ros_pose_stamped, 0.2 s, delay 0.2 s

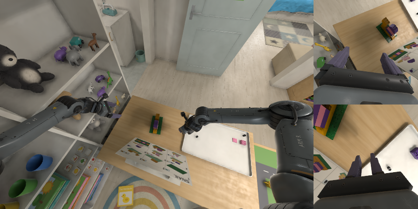R 396 -262 116, 17 6 -98, 32 -95 0, 29. L 613 173 235, 14 -54 -83, -96 -29 4, 94. Base. Camera 224 -17 890, 48 -13 -87, -26 -97 0
right_pose: {position: {x: 0.3961, y: -0.2620, z: 0.1158}, orientation: {x: -0.982, y: -0.162, z: -0.091, w: 0.015}}
right_gripper: {position: 0.0288}
left_pose: {position: {x: 0.6129, y: 0.1730, z: 0.2350}, orientation: {x: 0.771, y: -0.565, z: 0.225, w: 0.188}}
left_gripper: {position: 0.0940}
base: {forward: 0.0000, left: 0.0000, turn_left: 0.000}

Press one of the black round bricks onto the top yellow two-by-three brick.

right_pose: {position: {x: 0.3468, y: -0.3562, z: 0.0961}, orientation: {x: -0.924, y: -0.356, z: -0.128, w: 0.049}}
left_pose: {position: {x: 0.6126, y: 0.1727, z: 0.2346}, orientation: {x: 0.771, y: -0.565, z: 0.225, w: 0.188}}
base: {forward: 0.0000, left: 0.0001, turn_left: 0.000}
